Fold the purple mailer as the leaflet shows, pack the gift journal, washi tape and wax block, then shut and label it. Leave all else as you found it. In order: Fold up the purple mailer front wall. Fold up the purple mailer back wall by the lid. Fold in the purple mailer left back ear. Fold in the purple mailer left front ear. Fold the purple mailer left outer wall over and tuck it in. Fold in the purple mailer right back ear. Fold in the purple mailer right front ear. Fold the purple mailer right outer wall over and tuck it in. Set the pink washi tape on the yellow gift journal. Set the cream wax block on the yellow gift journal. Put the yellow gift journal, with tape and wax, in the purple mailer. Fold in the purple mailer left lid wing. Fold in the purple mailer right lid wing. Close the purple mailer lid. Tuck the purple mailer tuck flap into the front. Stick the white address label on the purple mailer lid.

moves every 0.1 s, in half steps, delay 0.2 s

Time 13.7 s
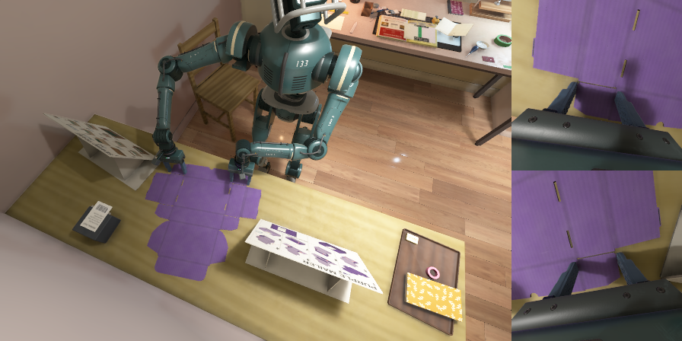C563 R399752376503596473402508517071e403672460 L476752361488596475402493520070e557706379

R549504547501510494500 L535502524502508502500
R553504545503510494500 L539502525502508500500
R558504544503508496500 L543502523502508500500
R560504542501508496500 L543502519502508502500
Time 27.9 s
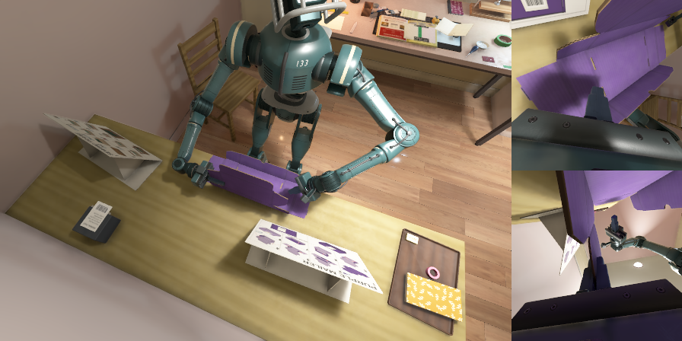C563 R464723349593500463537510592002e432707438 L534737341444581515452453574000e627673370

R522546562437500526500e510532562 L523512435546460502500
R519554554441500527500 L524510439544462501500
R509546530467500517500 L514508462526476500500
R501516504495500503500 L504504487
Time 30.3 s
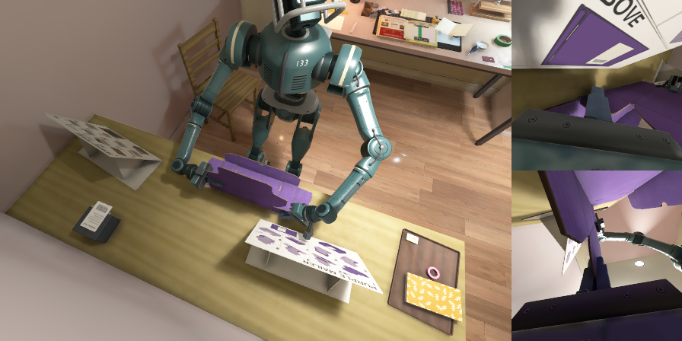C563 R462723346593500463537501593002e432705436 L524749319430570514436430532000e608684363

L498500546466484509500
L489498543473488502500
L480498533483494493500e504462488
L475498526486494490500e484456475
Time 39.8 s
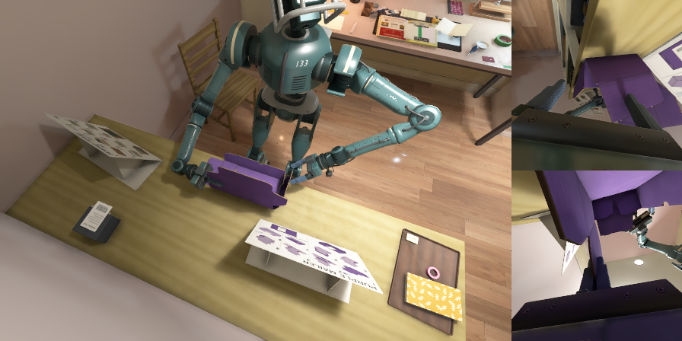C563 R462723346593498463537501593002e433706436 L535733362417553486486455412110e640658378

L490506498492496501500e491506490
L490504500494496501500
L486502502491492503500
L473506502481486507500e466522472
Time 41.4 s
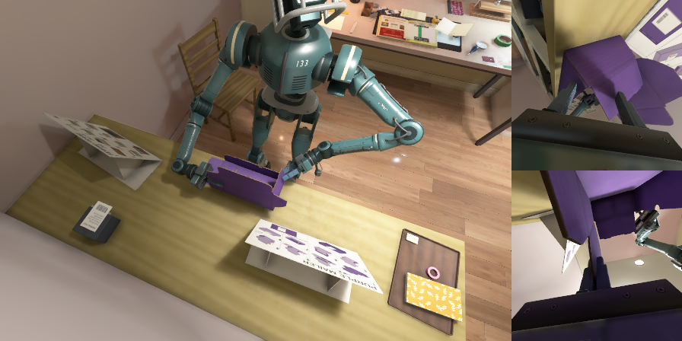C563 R462723346593498463537501593002e432705436 L524732359415539464496428431071e632669372

L482510509507526459495
L489510504506518463500
L496508499504508478500
L500506498501502492500
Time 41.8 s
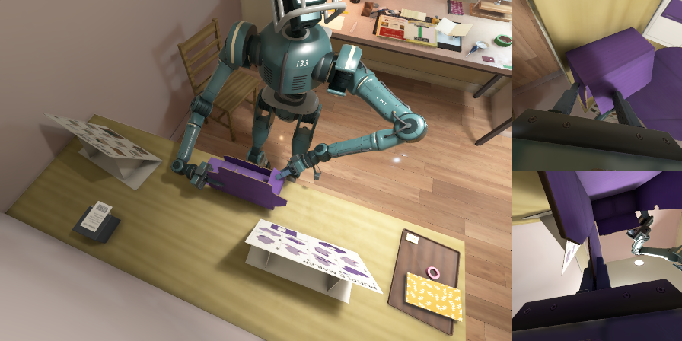C563 R462723346593498463537501593002e432705436 L521734361423562484462436433062e621652363

hold
hold
L500504500505506507500
L500502500510512514500
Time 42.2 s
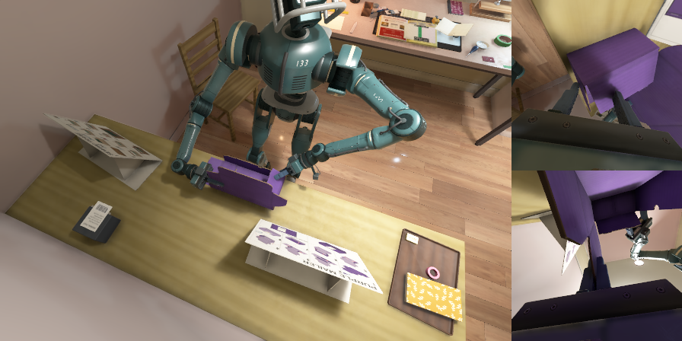C563 R462723346593498463537501593002e432705436 L521734361427567486457439434062e614645360

L500502498512516516500
L498504500512516516500
L500504498512514516500e549578534
L502504498510514514500
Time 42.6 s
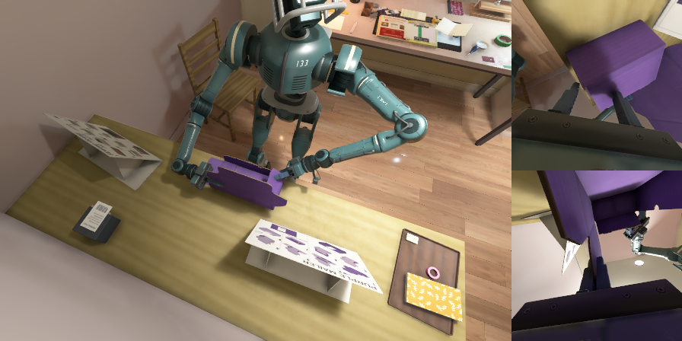C563 R462723346593498463537501593002e432705436 L520734361419559498457439434062e622653364

L503506496507508507500e521546522
hold
hold
L500504498
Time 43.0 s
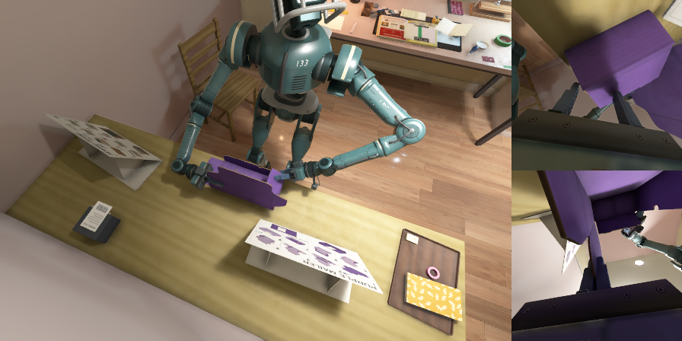C563 R462723346593498463537501593002e432705436 L520734361415552508457439434062e630667370

hold
Le503510505
Le508522511
Le508522511
Le508524513
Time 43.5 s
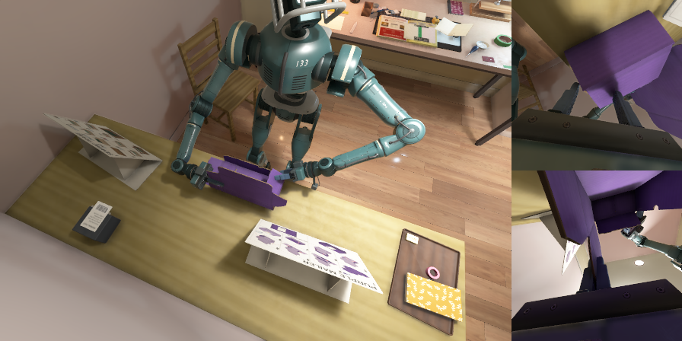C563 R462723346593498463537501593002e432705436 L520734361415552508457439434062e631669371

L500504498e508528515
Le509530518
Le507530517
Le507532519
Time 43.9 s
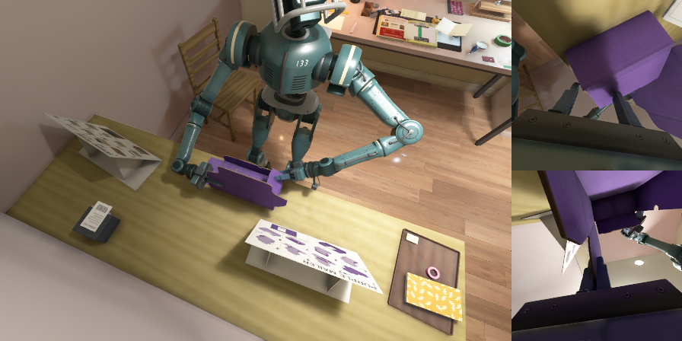C563 R462723346593498463537501593002e432705436 L521734361415552508457439434062e633674374

Le505536521
Le505536521
Le502536523
Le502538525
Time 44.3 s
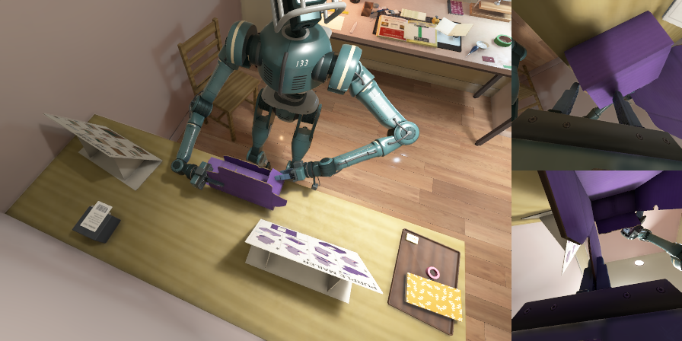C563 R462723346593498463537501593002e432705436 L521734361415552508457439434062e635681379

L500504498e500542526
Le497542528
hold
hold
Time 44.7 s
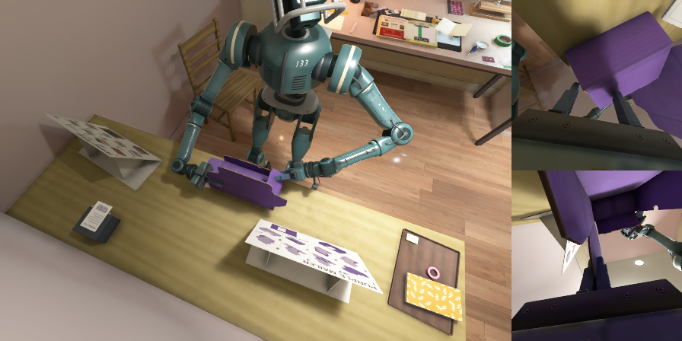C563 R462723346593498463537501593002e432705436 L521734361415552508457439434062e635690384

hold
L498508502495494481500e494494489
L497510504488486462497e486490475
L495508503487484457500
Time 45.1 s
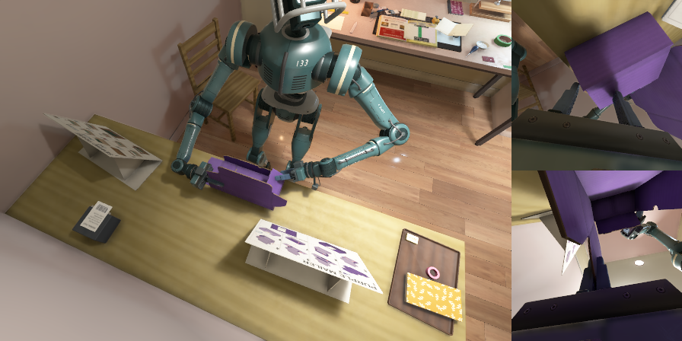C563 R462723346593498463537501593002e432705436 L521734361415552508457439434062e635692386

L496508501489486458497
L496510499495492457500
L496512501505500456500
L494514501509504455500
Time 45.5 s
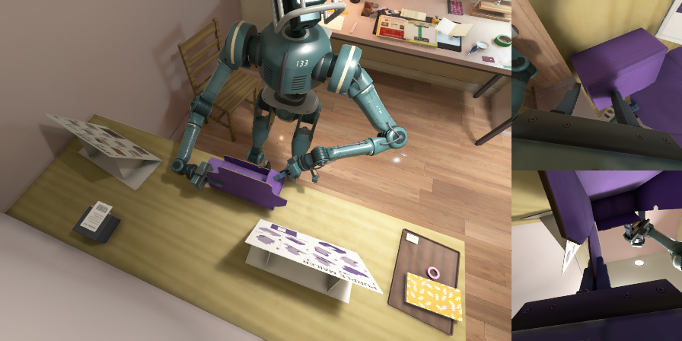C563 R462723346593498463537501593002e432705436 L520735361434575494446447434057e630692381

L495516503507506455495
L507524509485508465500
L516530511463514476528
L520522501462534482500
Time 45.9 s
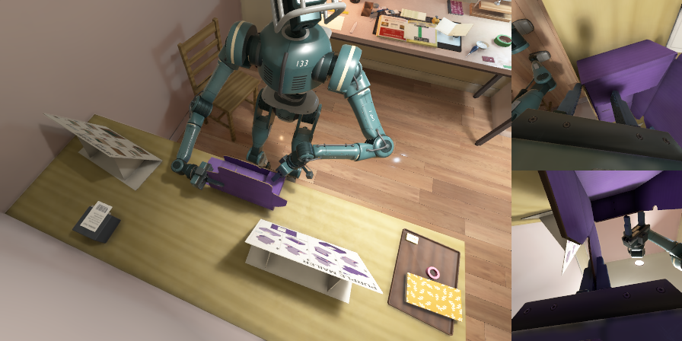C563 R462723346593499463537501593002e432705436 L520738361463593497431470434052e614694371

L518512487473554481531e506476489
L514506478479560480500e501470484
L506502475481560479509e493474483
L500498476481562479500e485476481
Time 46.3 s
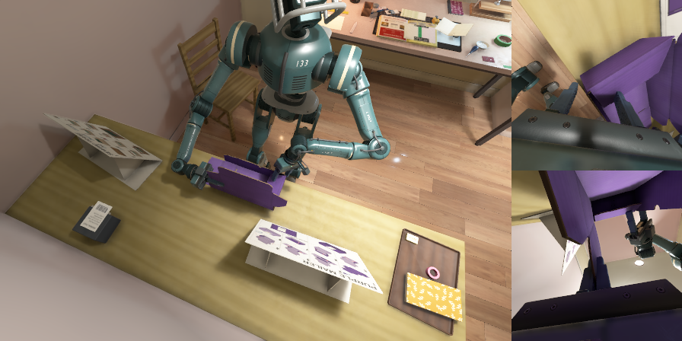C563 R462723346593499463537501593002e432705436 L523741361474594480413468462071e613692369

L496498477480560476494e483476479
L491496478480560476500
L491496480482556477491
L494506487487534480500
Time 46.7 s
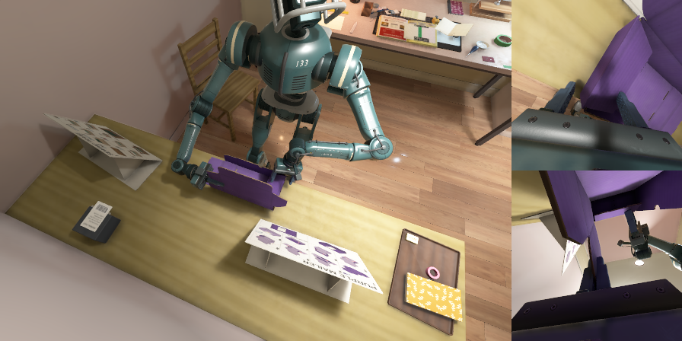C563 R462723346593499463537501593002e432705436 L524741355479595477402481510075e610686365

L501516494492508485491
L502518498494498485500
L506518499494496485488
L504516501496496485500
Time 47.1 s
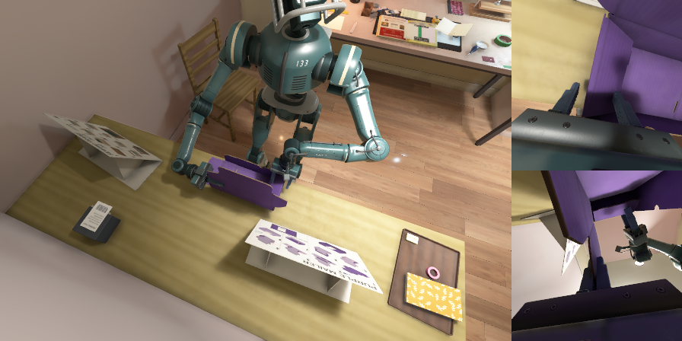C563 R463723346593499463537501593002e432705436 L522742353486595472407497537058e605684362

L506514499496496485471
L504516499
L502516498498500498462
L500512500503502509500
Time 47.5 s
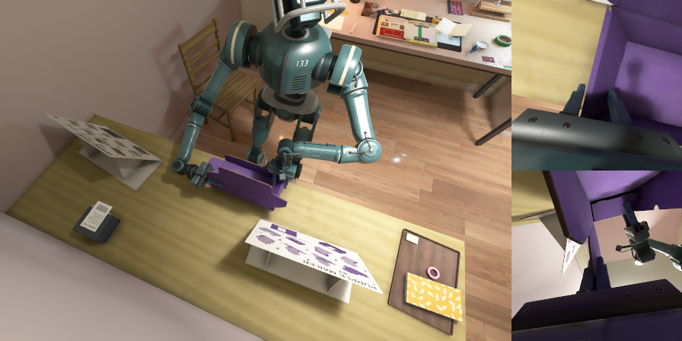C563 R463723346593499463537501593002e432705436 L523744352497595469407509535038e599686361

L504510499508502515500
L509510497507502517500
L511510496508502515500
L509510497504500503500
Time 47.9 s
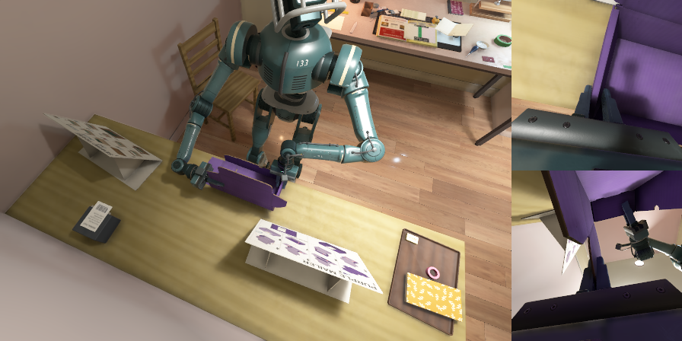C563 R462723346593499463537501593002e432705436 L524745352490595470407502536017e604686363

L505510497497496491500
L500512500497496491500
L498512502
hold
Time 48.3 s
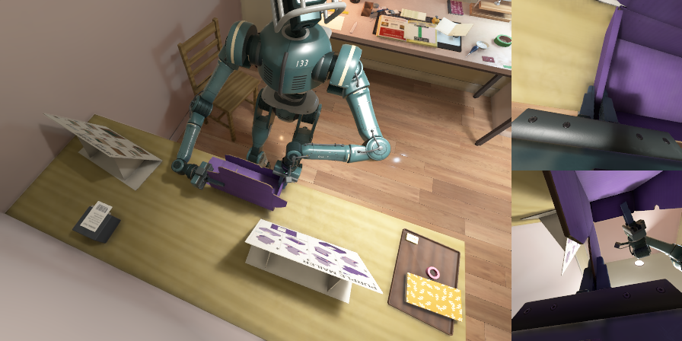C563 R463723346593499463537501593002e432705436 L525745352487595472407498537010e607686364

L498512502502498498500
hold
hold
R498506500502500502523
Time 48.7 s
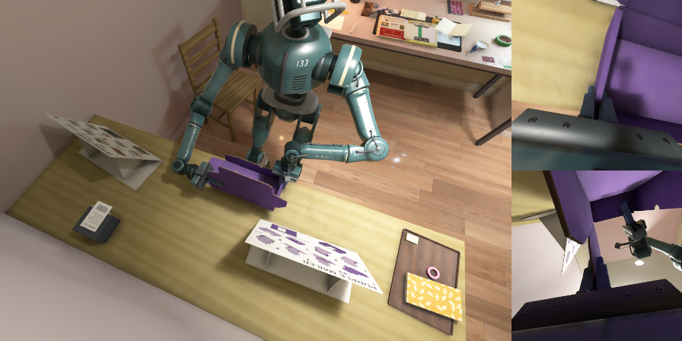C563 R463723346593499463537501593002e432705436 L525745352488595471407500537009e606686363

hold
hold
R498500498 L498512502502498500500
hold
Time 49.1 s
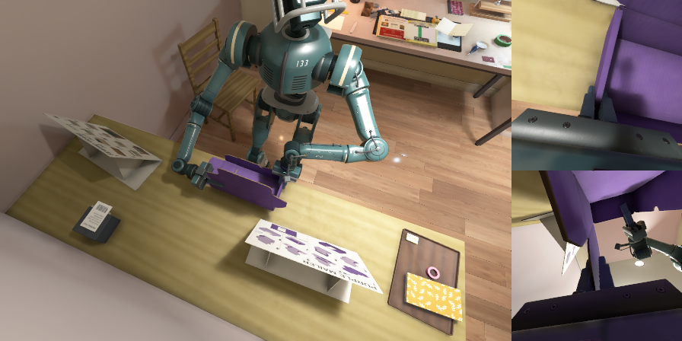C563 R463724347593499463537500593014e432705436 L525745352489595471407501537009e606686363

R477492506
R442478521
R420468531
R416466533500500500495
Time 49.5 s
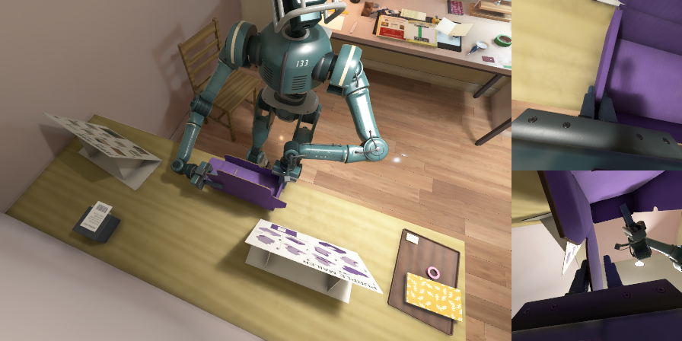C563 R461723347593500463537500593025e431705437 L525745352489595471407501537009e605686363

R437484524490494511500
R465510513473486530492
R487528504461482540500
R491534503458480544494
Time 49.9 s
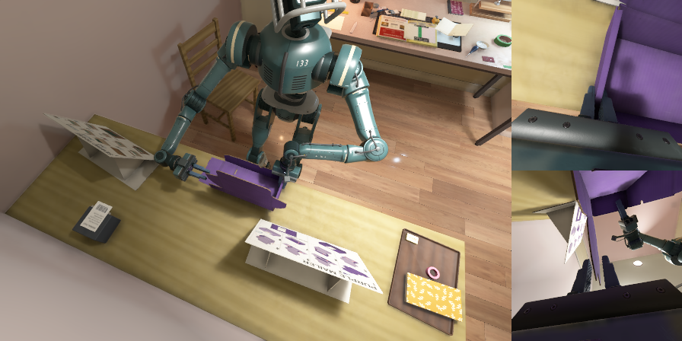C563 R444717354593502464536505593020e424700439 L525745352489595471407501537009e605686363

R487534504458478544500
R487534504458478544495
R486534500458478544500
R482536497458478544500
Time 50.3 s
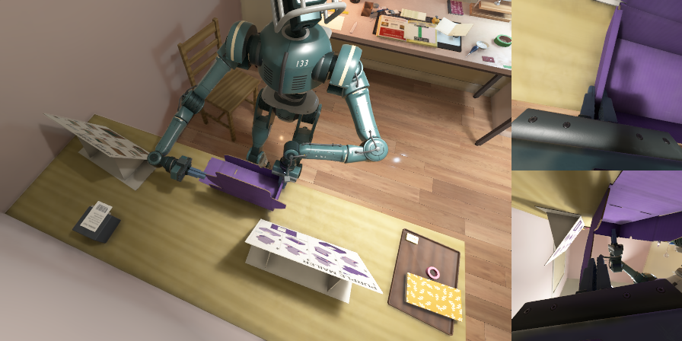C563 R441723355594523475514542590003e424694432 L525745352489595471407501537009e605686363

R481536493459478542500
R477536492459476542500
R475538490459476542500e492488501
R473538490459476542500
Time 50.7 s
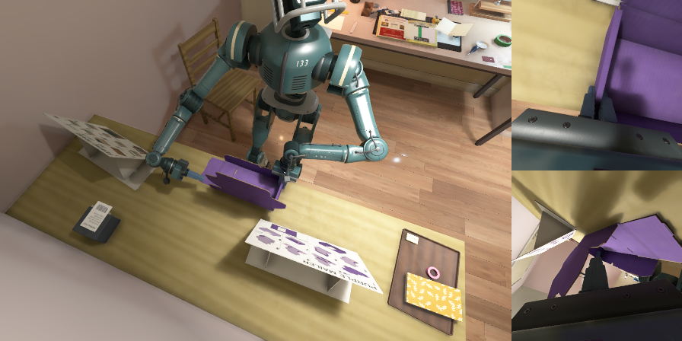C563 R437731355587545480481568571000e424691431 L525745352489595471407501537009e605686363

R473536490459476542500
R475536490459476542500
R483524493471482530500
R490510496488492512500
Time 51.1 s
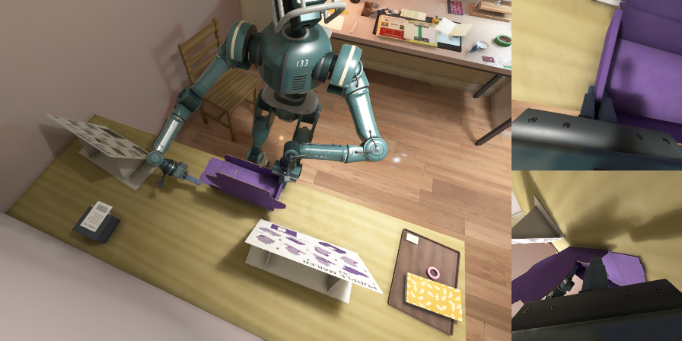C563 R432739353573564477447574541000e422690432 L525745352489595471407501537009e605686363

hold
R500502498500500500500
hold
R518510491
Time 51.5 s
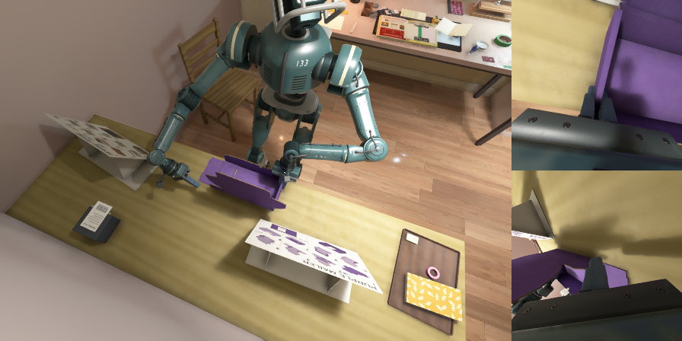C563 R429742352566571474434571525000e421691434 L525745352489595471407501537009e605686363

R544522479
R561530474500502500500
R565530474
R550522494498504502500
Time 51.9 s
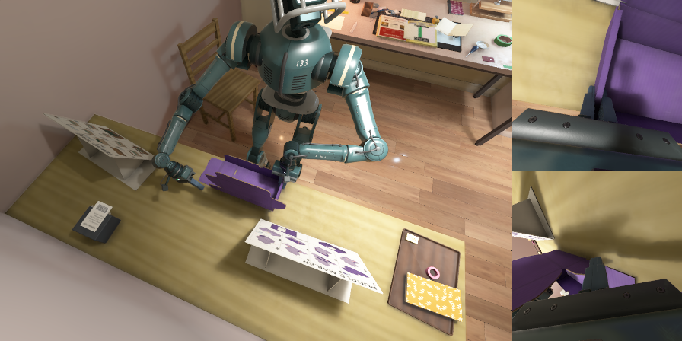C563 R436745349566571474434571525000e423692433 L525745352489595471407501537009e605686363

R529508519491506503500
R512500536483508507500e461520587
R510498538474512510500e461516599
R518500535469514513500
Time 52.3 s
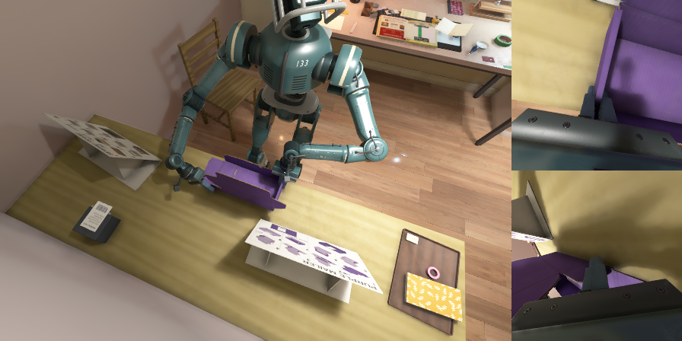C563 R445749350563571468433571524000e423698438 L525745352489595471407501537009e605686363

R531498533465516516500
R542496525472514520500
R552496517486512524500
R558496504499508528500
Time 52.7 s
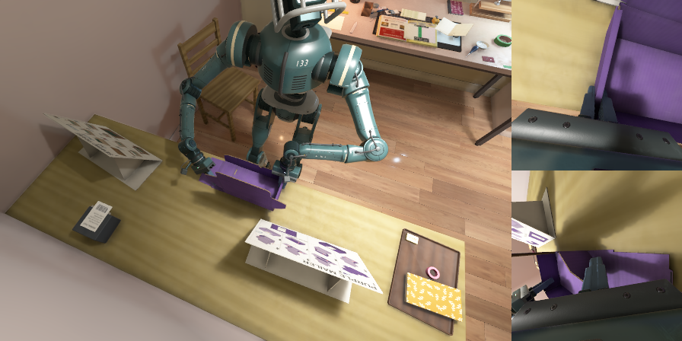C563 R450748358550567446427567516000e417701460 L525745352489595471407501537009e605686363

R556498491511506530500
R550500478517508529500
R544502467517508531500
R532502455514506525500
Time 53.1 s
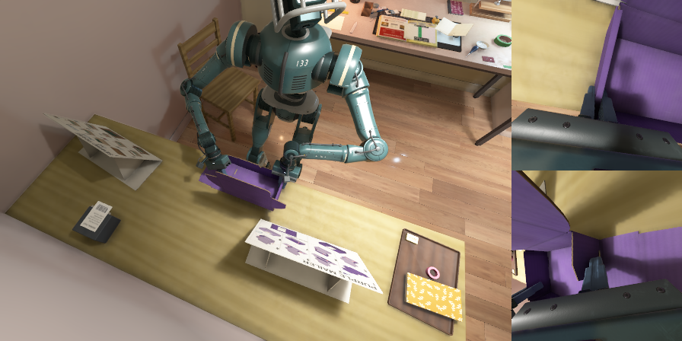C563 R462748358531577444415549521000e417702460 L525745352489595471407501537009e605686363

R519502444510504514500
R509504455
hold
R493500515498500498500
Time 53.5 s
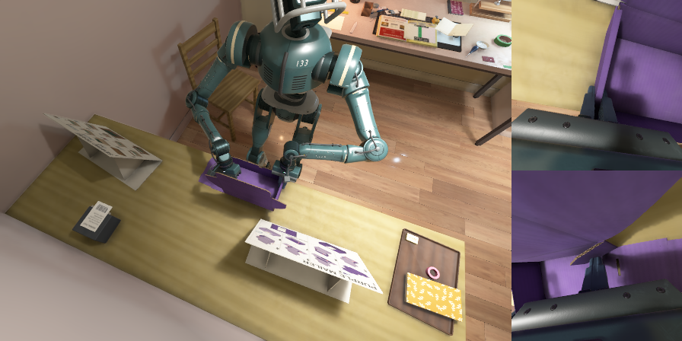C563 R469748348516585450410533529000e425704443 L525745352489595471407501537009e605686363

R484496546493498493500
R470498556489496480500
R456502547483492469500
R443502529480490464500
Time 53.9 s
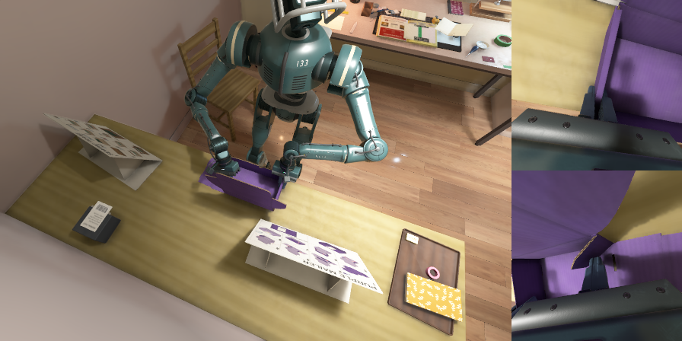C563 R467747354520583448411538526000e424704447 L525745352489595471407501536009e605686363

R433502513482492465500
R440500533496494477500
R463496577517494495500
R480498606530494505500e462444557
